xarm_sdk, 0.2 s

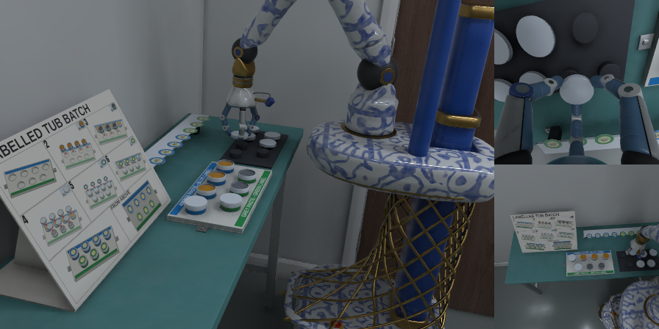R 439 17 58, 0 1 -100, 69 73 1, 47, tips 0 -31 146, 27 16 146, -27 16 146. Base. Camera 192 1422 578, 14 -91 -40, -98 -18 6
arm.set_servo_cartesian([438.9, 17.4, 58.2, 179.6, 0.0, 136.7])
arm.set_gripper_position(282)
arm.move_thumb(0.0, -31.3, 146.2)
arm.move_index(27.5, 16.2, 146.1)
arm.move_middle(-27.3, 15.7, 145.8)
base.move(0.0, 0.0, 0.0)

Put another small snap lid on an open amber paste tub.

arm.set_servo_cartesian([440.6, 62.0, 77.6, 179.8, -0.1, 136.8])
arm.set_gripper_position(193)
arm.move_thumb(0.0, -23.8, 144.2)
arm.move_index(19.0, 10.2, 143.2)
arm.move_middle(-19.8, 11.2, 143.4)
base.move(0.0, -0.1, 0.0)
